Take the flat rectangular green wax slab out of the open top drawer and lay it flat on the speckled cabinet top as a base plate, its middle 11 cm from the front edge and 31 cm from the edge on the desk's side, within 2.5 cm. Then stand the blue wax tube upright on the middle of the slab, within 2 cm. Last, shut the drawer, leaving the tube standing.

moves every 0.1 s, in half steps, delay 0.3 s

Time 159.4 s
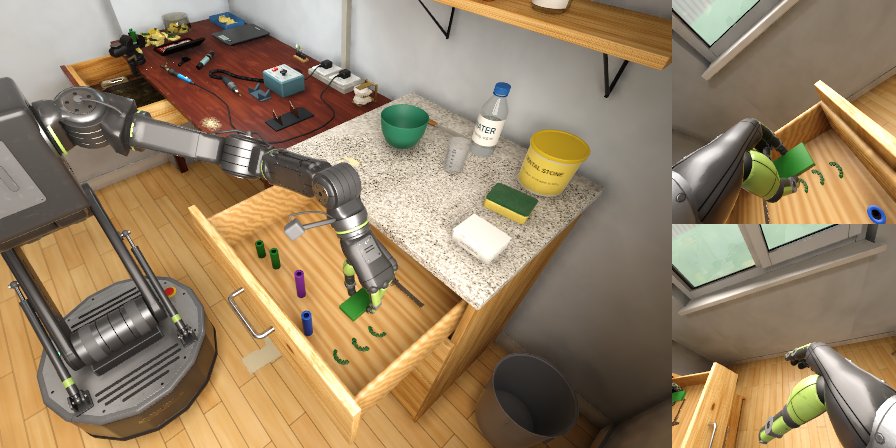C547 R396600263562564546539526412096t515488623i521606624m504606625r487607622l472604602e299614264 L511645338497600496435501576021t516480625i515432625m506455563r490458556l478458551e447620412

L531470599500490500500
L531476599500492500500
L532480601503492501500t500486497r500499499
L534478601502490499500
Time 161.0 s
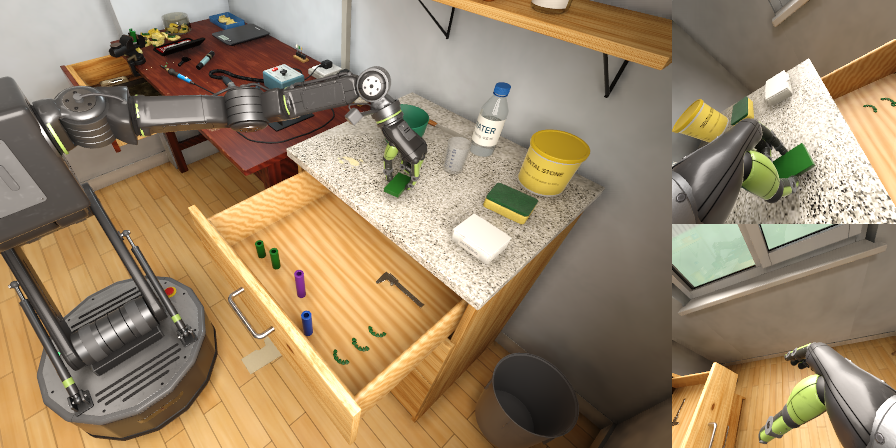C547 R396600263562564546539526412096t515488623i521606624m504606625r487607622l472604602e299614264 L535638409497600496419500559021t515480625i515432625m506455563r490457556l478458551e446608436

hold
L497498499
L497502499
L498504501
L496504501
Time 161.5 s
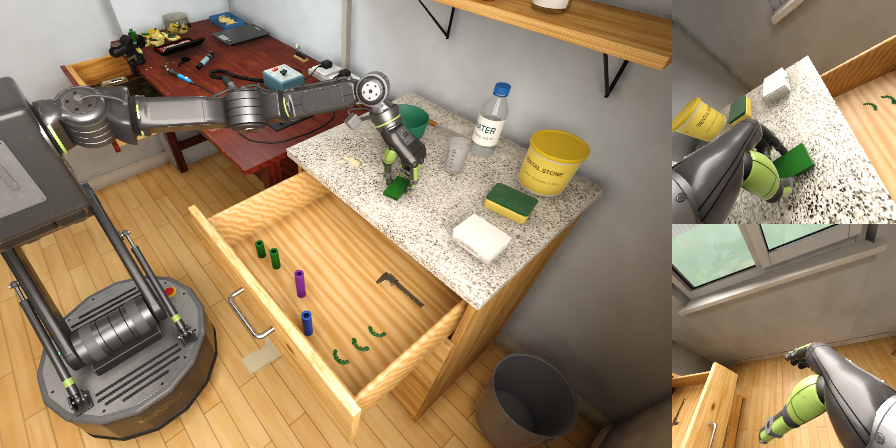C547 R396600263562564546539526412096t515488623i521606624m504606625r487607622l472604602e299614264 L535639409497600496419501559021t515480625i515432625m506455563r490457556l478458551e446609437

L496496501
hold
hold
hold
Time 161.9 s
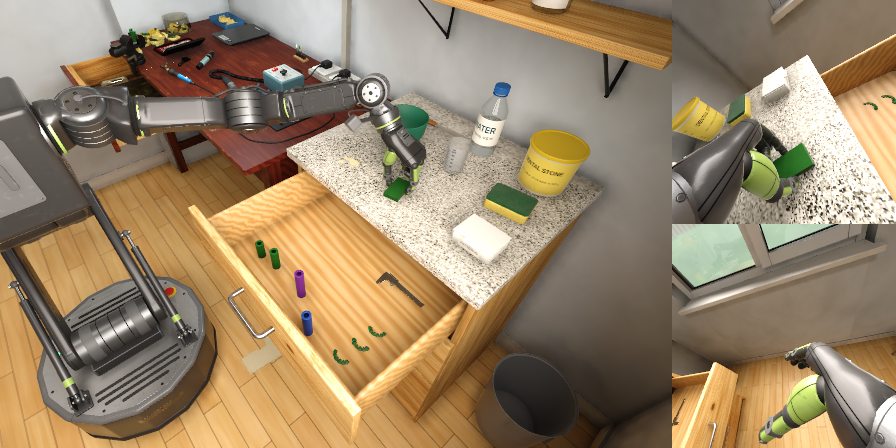C547 R396600263562564546539526412096t515488623i521606624m504606625r487607622l472604602e299614264 L535640409498600496419501559021t515480624i515432625m506455563r490457556l478458551e446609437

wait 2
Lt501488498i502512497
Lt500495499i500505499
Lt500501500i500499500
Lt500503500i500497500
Lt500504500i500495500
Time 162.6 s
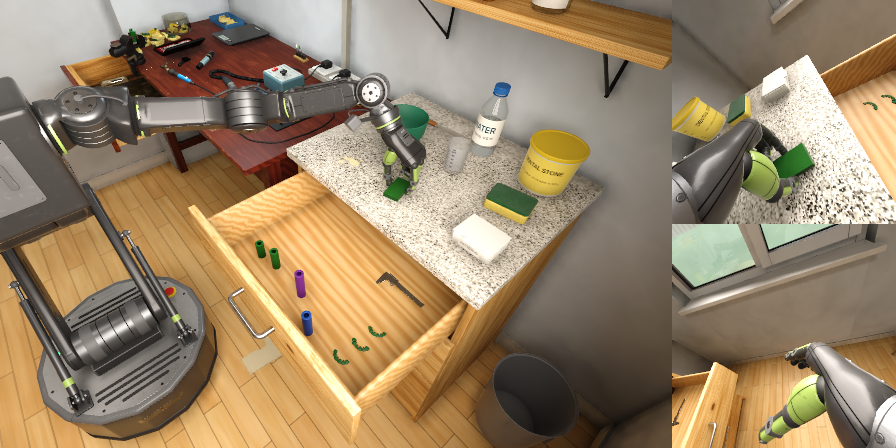C547 R396600263562564546539526412096t515488623i521606624m504606625r487607622l472604602e299614264 L535640409497600496419500559021t515480624i515432626m506455563r490457556l478458551e446609437

Lt500509500i500488500m500501504r500501504l500501501
Lt500506500i500490500m500502507r500501503l501502505
Lt500502500i500494500m500502508r500502507l500501504
Lm500500506r500501504l500501503
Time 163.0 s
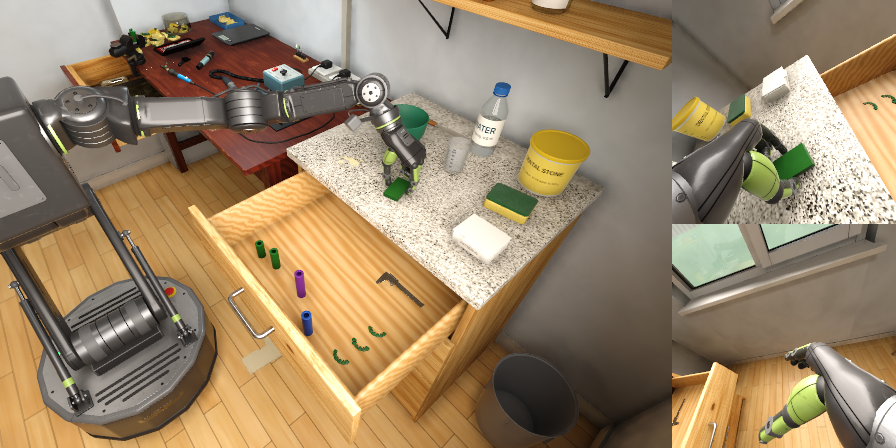C547 R396600263562564546539526412096t515488623i521606624m504606625r487607622l472604602e299614264 L535640409497600496419500559025t515483624i515429626m506455563r490457556l478458551e446609437

Lm500499504l500500502
L496496499m500499503r500500502
L494488495r500500502l501500502
L491476492r500500502
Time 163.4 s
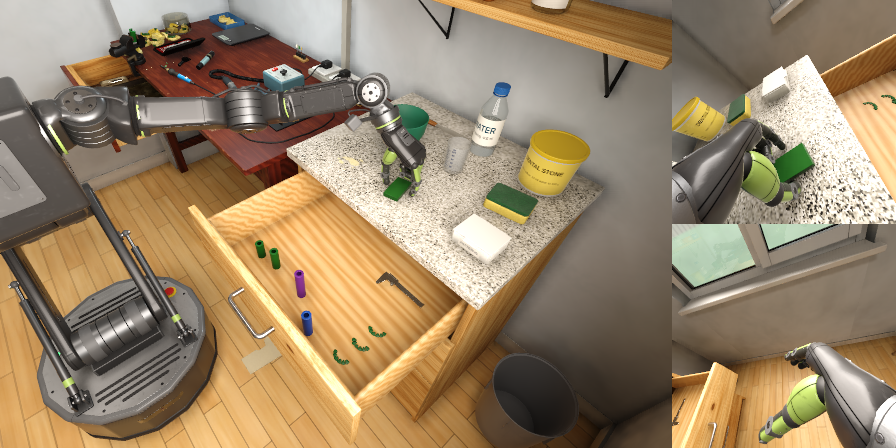C547 R396600263562564546539526412096t515488623i521606624m504606625r487607622l472604602e299614264 L535640409497600496419500559034t515487624i515419626m506457571r490459562l478460555e446609437

L473470475498498501500r500500502l500500502
L451472452496496501500
L433478435492494502500
L424484425487492506500r500501501l501500501
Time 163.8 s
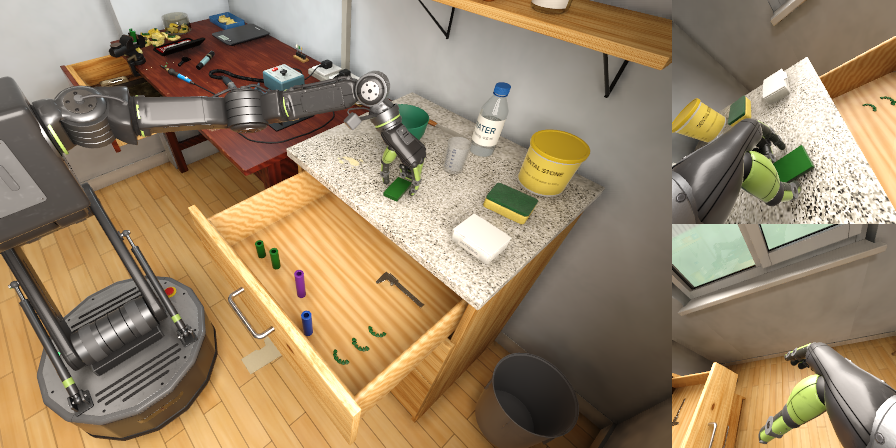C547 R396600263562564546539526412096t515488623i521606624m504606625r487607622l472604602e299614264 L534638408497600496419501559034t515487624i515419626m506456574r490459564l479460558e446609437

L420488420486490509500
L422488420484490509500
L423490422484490509500
L423494422484488509500
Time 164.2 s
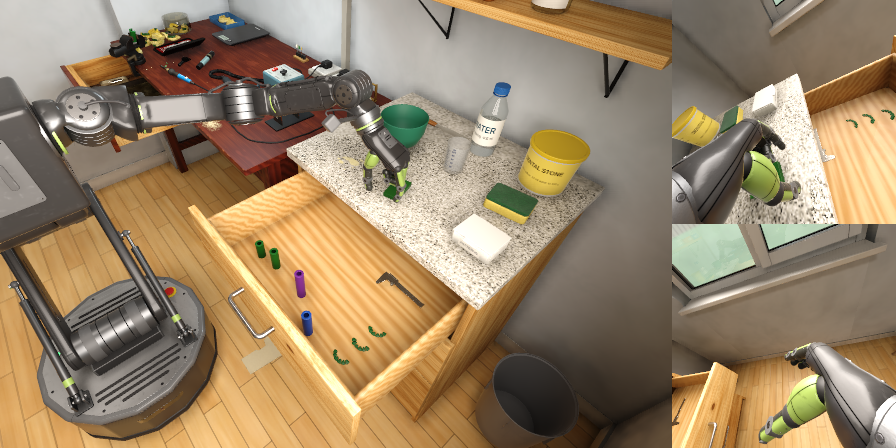C547 R396600263562564546539526412096t515488623i521606624m504606625r487607622l472604602e299614264 L522634395496599490417502555034t515487624i515419626m506456574r490459566l478460559e441610448

L425504421486488509500e496494508
L427518422486490509500
L437536426484490509500
L444554429484488509500
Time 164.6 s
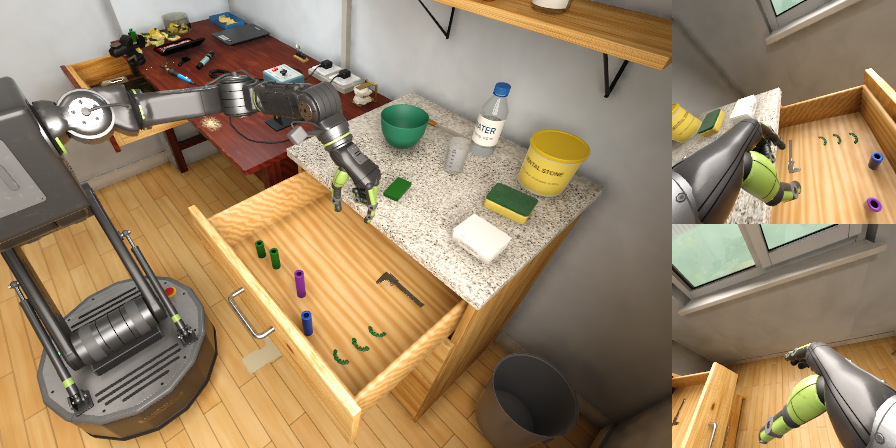C547 R396600263562564546539526412096t515488623i521606624m504606625r487607622l472604602e299614264 L505633377491597479412502548034t515487624i515419626m506456574r490460566l479460559e438608453

L455570437486488509500
L464580444488490508500
L476576457491492505500
L484566469494496502500
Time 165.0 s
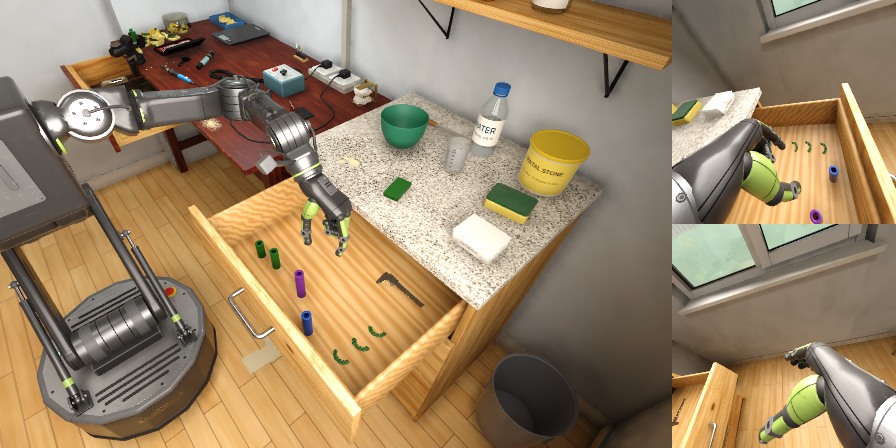C547 R396600263562564546539526412096t515488623i521606624m504606625r487607622l472604602e299614264 L491641360487594468408501540034t515487624i515419626m506456574r490460566l479460559e438611452

L489548478496498501500
L492530488
L496512495
hold
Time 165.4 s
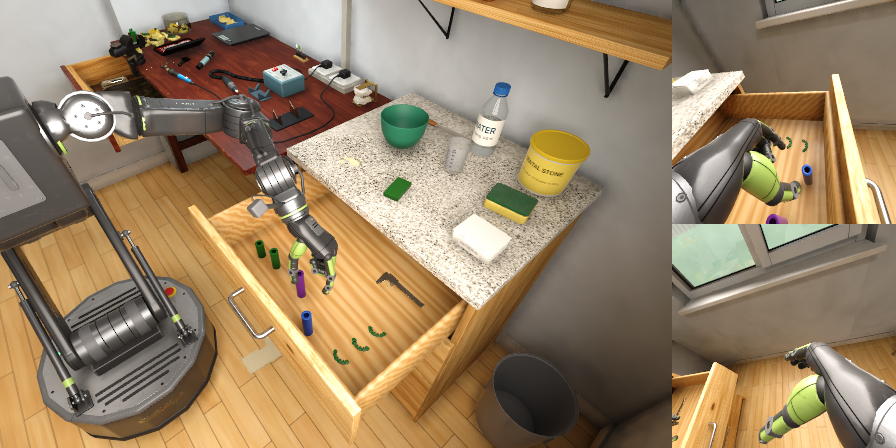C547 R396600263562564546539526412096t515488623i521606624m504606625r487607622l472604602e299614264 L486657350485591461406500534034t515487624i515419626m506456574r490460566l479460559e438621448

hold
hold
L495504497t500498500i500502500
L494514495t501494499i501506499m500500499r500499499l500500499
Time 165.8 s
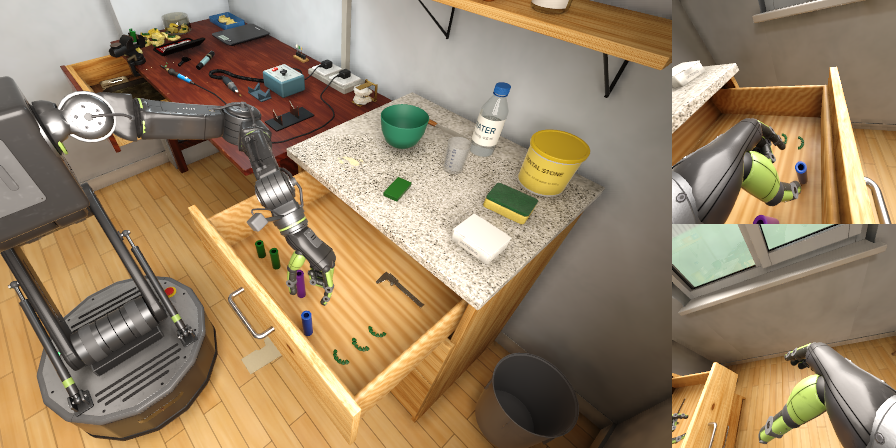C547 R396600263562564546539526412096t515488623i521606624m504606625r487607622l472604602e299614264 L485662348485591460406500534034t515487624i515419626m506456574r490460566l479460559e438624447

L491526492t500497500i500503500m499500500r500499500l500501500
L490534488t501493499i501507499m500500499r500500499l500500499
L489538485t500501500i500499500m500500501r500500501l500500501
L491534486
L494524489
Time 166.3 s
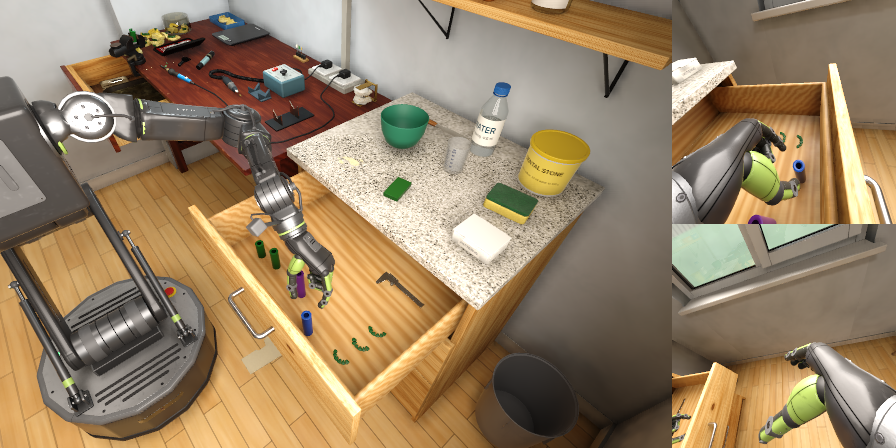C547 R396600263562564546539526412096t515488623i521606624m504606625r487607622l472604602e299614264 L484665347485591460406500534028t515483624i515424625m506456574r490460566l479461559e438625446

L496514493
L495506497
hold
hold
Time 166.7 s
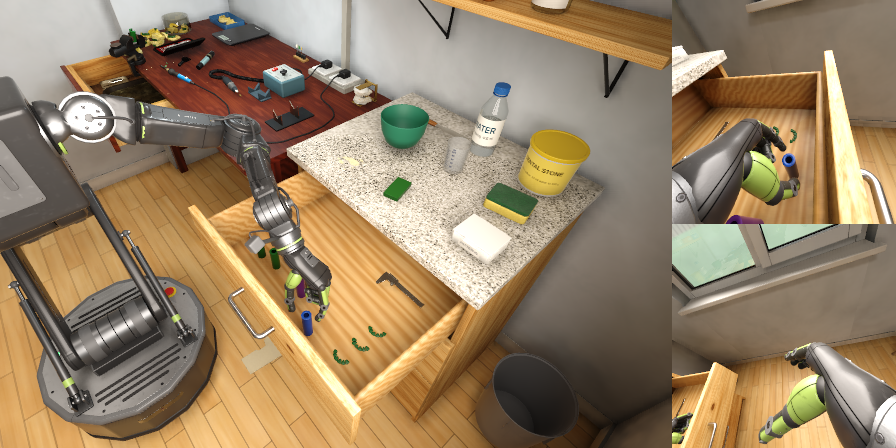C547 R396600263562564546539526412096t515488623i521606624m504606625r487607622l472604602e299614264 L483673344485591460406500534028t515483624i515423625m506456574r490460566l479461560e437630444

hold
Lt500488500i500511500
hold
Lt500489500i500511500
Lt500491500i500511500
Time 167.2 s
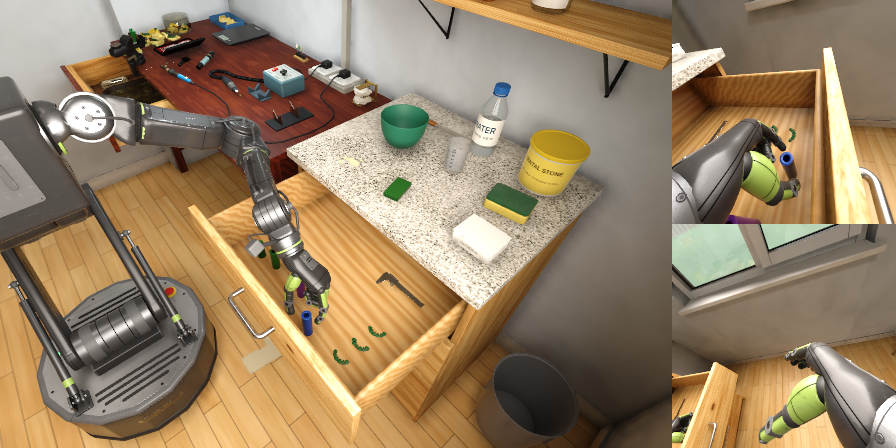C547 R396600263562564546539526412096t515488623i521606624m504606625r487607622l472604602e299614264 L482674344485591460406500534029t515483624i515423625m506456575r490460567l479461560e437631443

Lt500491500i501510500
Lt500501500i500501500r500500499
Lt501497498i501504497m500500498r500500498l500500498
Lt501492497i501509496m500500497r500500497
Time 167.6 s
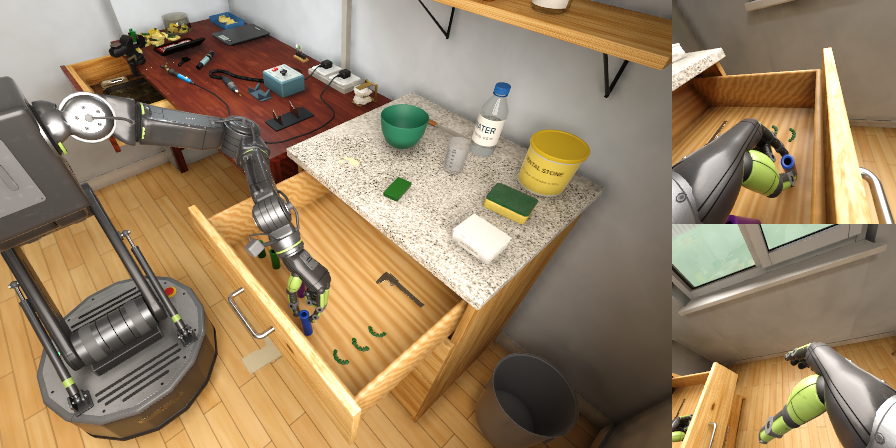C547 R396600263562564546539526412096t515488623i521606624m504606625r487607622l472604602e299614264 L482674344485591460406500534009t515470624i515436626m506456575r490460567l479461560e437631443

L499492503t501490497r500500497l501500497
L500480508t501490497i501509498m500500497r500500497
L505456517499498498500m500500497r500500497l501499497
L506432527500492500500m500500497r500500497
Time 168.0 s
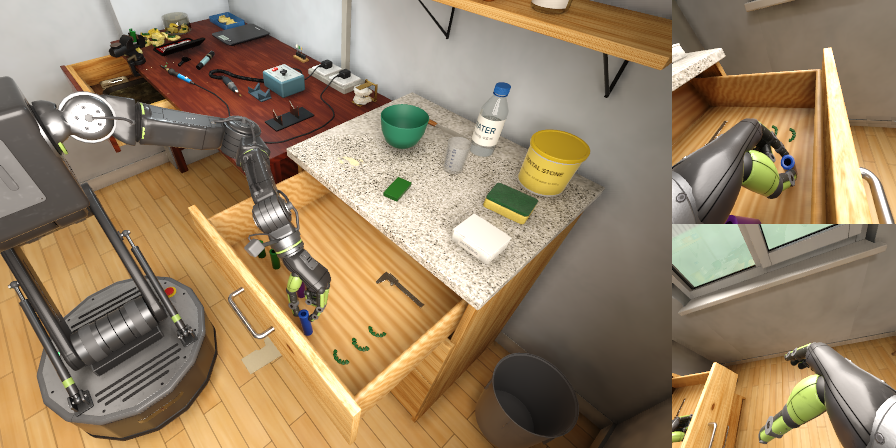C547 R396600263562564546539526412096t515488623i521606624m504606625r487607622l472604602e299614264 L482674344485591460406500534009t515471624i516438625m506456572r490460564l479461558e437631443

L509414535500482500500m500500497r500500497l500500498
L510404539500472500500i501510497m500500497r500500497l500500498
L511404541500466500500
L513406542500462500500t500491498m500500497r500499497l500499498
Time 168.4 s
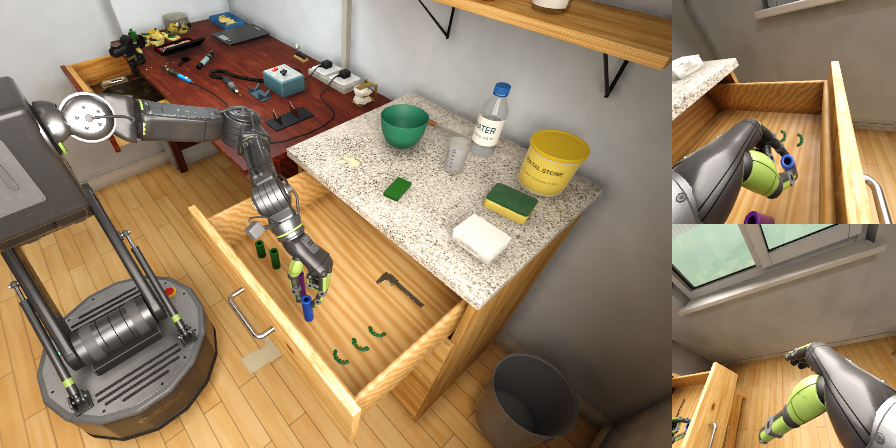C547 R396600263562564546539526412096t515488623i521606624m504606625r487607622l472604602e299614264 L484663349487591460404500530008t516469623i515437625m506456569r490460561l479460555e437626447

L516406545502462499500
L521410548502462499500
L527418552500462500500m500499498r499499499l500499499
L536424560500462500500
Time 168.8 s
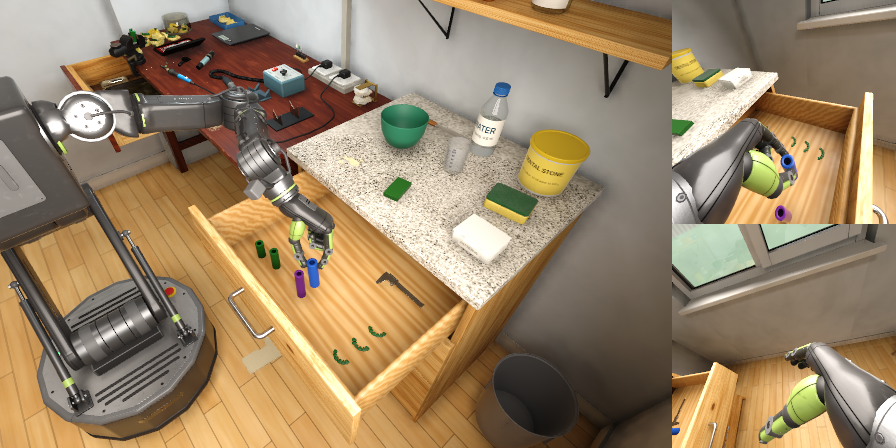C547 R396600263562564546539526412096t515488623i521606624m504606625r487607622l472604602e299614264 L488643358499590457400500503008t515470623i515437625m507456566r491459558l479459553e438616451

L543434564500462500500
L551446568500462500500m500500499r500498499l500500499
L558460570502462499500
L562472571502462499500
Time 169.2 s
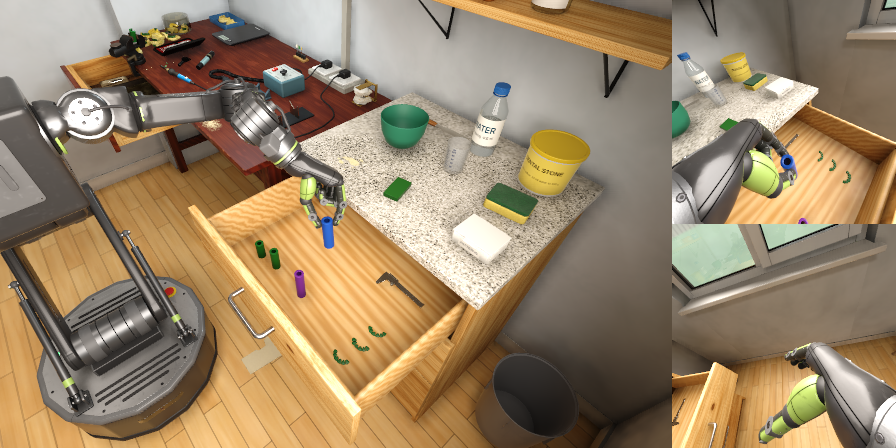C547 R396600263562564546539526412096t515488623i521606624m504606625r487607622l472604602e299614264 L495626370511590459403500475008t515470624i515437625m507455563r490458556l478458551e439611451

L564484570502462499500
L566492571501462497500e507500487
L568498571499462498500e509500482
L571500572500464500500e512504473
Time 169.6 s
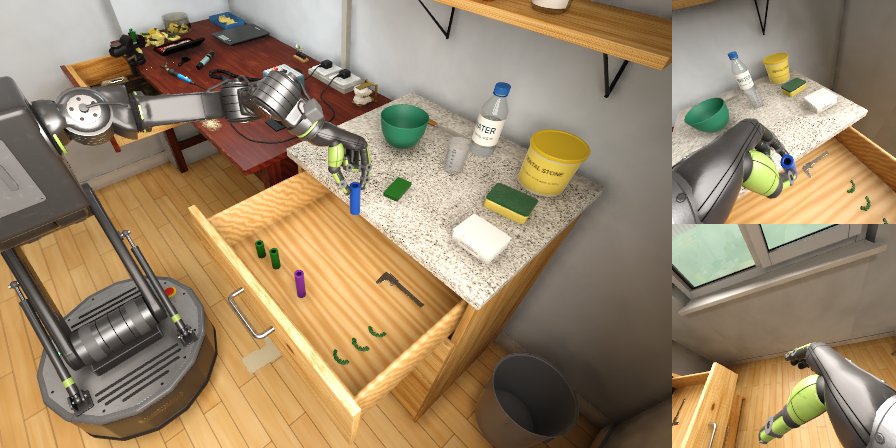C547 R396600263562564546539526412096t515488623i521606624m504606625r487607622l472604602e299614264 L509619386521591464414500448008t515470624i515437625m507455563r490457556l478458551e440610449

L565504566502472499500e511502476
L556508558501482497500
L540512542
L520514523
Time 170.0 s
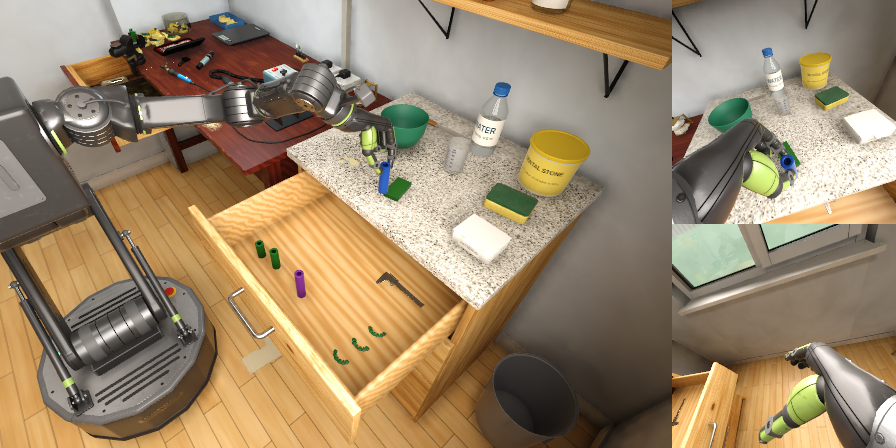C547 R396600263562564546539526412096t515488623i521606624m504606625r487607622l472604602e299614264 L525619401530591471431499427008t515470624i515437625m507455563r490457556l478458551e442610445

L504512507
hold
L498498501
L498496501500498500500
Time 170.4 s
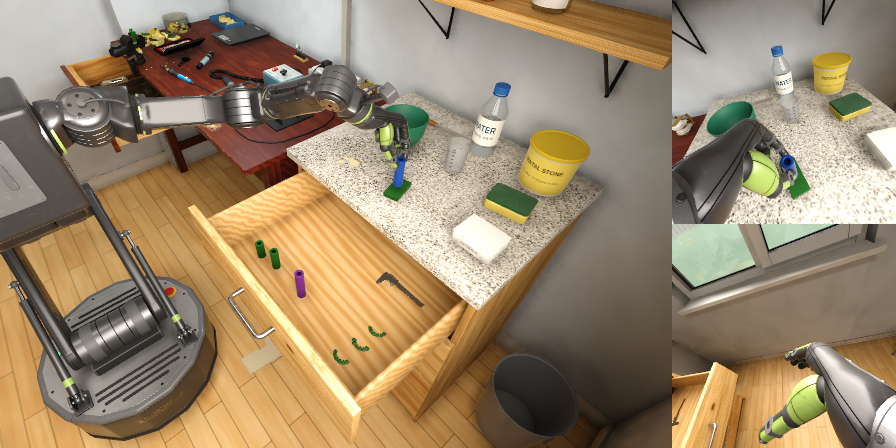C547 R396600263562564546539526412096t515488623i521606624m504606625r487607622l472604602e299614264 L533622409532591473435500424008t515470624i515437625m507455563r490457556l478458551e443611443

hold
hold
L498500501
L498502501
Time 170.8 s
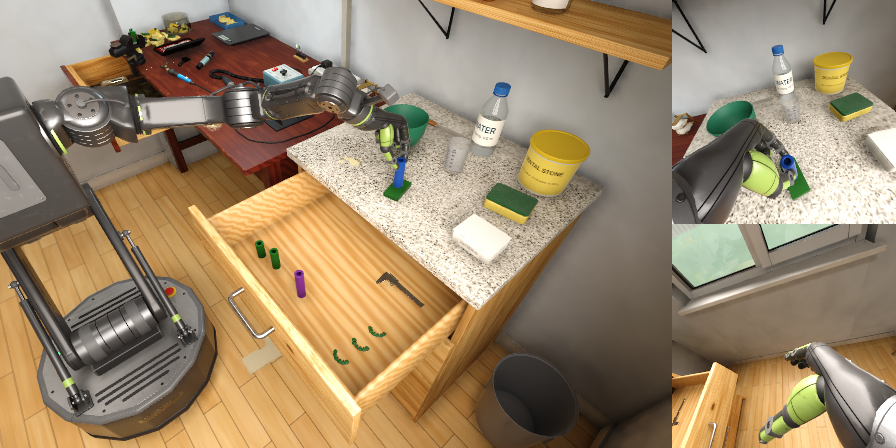C547 R396600263562564546539526412096t515488623i521606624m504606625r487607622l472604602e299614264 L533622409532591473436500423008t515470624i515437625m507455563r490457556l478458551e443611443

L497502499
L497502499
L496504499
L496504501
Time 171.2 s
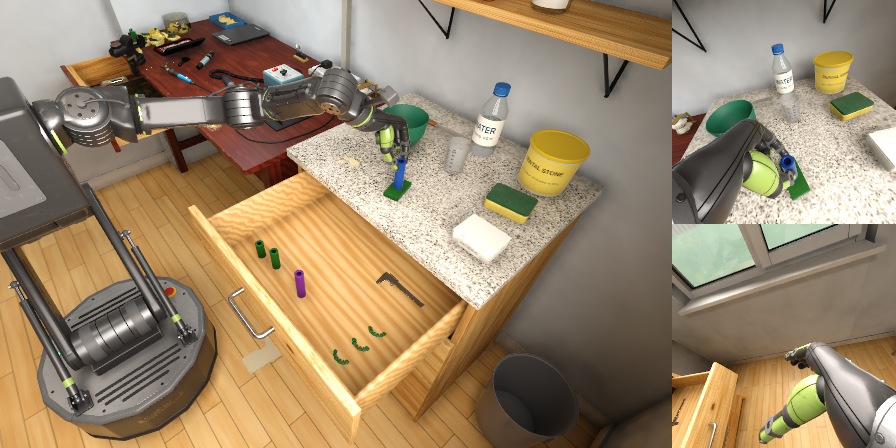C547 R396600263562564546539526412096t515488623i521606624m504606625r487607622l472604602e299614264 L533623409532591473436500423008t515470624i515437625m507455563r490457556l478458551e443611443

L498496501
hold
hold
hold
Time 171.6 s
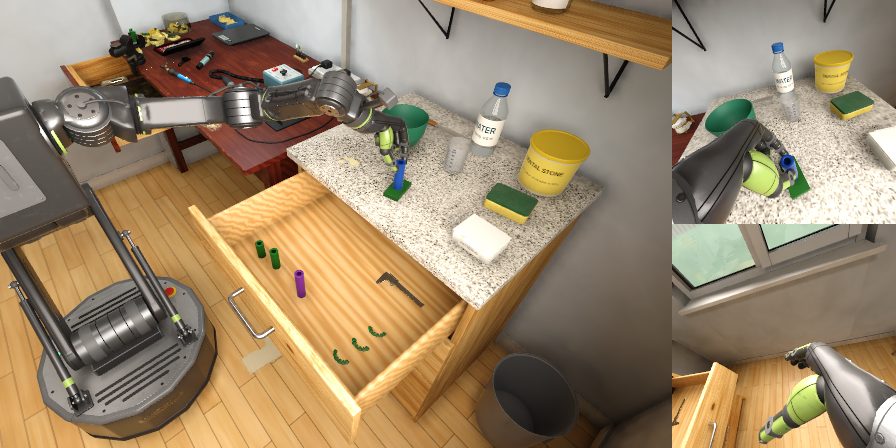C547 R396600263562564546539526412096t515488623i521606624m504606625r487607622l472604602e299614264 L533624409532591473436500423008t515470624i515437625m507455563r490457556l478458551e443611444

hold
hold
Lt501492498i501509497
Lt501496499i501504499
